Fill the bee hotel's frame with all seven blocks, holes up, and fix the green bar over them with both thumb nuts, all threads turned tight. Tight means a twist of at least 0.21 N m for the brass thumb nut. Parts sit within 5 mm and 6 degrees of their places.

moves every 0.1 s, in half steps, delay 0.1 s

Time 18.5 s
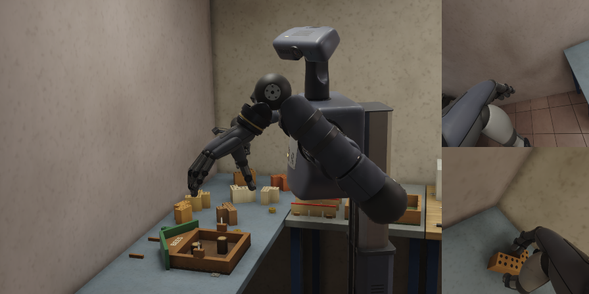C514 R509673869500600500499500600044t515517624i524577625m506576625r490540566l478539559e572598803 L502592536500600500600500509096t515512623i521394624m504394625r487393622l472396602e582599529

R524518519500468500500
R515518512500484500500
R507512505
hold
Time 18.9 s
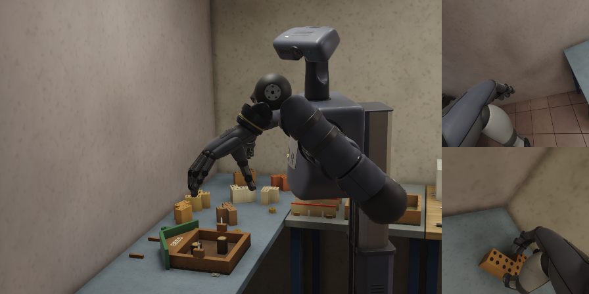C514 R514677872500600500479500598044t515517624i524577625m506576625r490540566l478539559e578598802 L502592536500600500600500509096t515512623i521394624m504394625r487393622l472396602e582599529

hold
hold
R502516499t500505500i500495500m500495500
R501532497
R500532500t500505500m500495500
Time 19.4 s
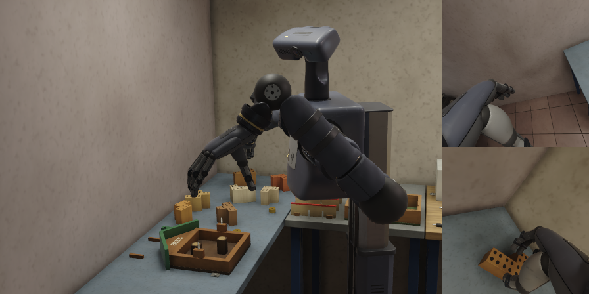C514 R514678872500600500479500598043t515518624i524576625m506576625r490540566l478539559e577598802 L502592536500600500600500509096t515512623i521394624m504394625r487393622l472396602e582599529

R500522500t500504500i500495500m500495500
R500512500t500503500m500495500e501508497
R500506500t500503500i500496500m500495500e500510500
Rt500504500i500495500m500495500e500504500
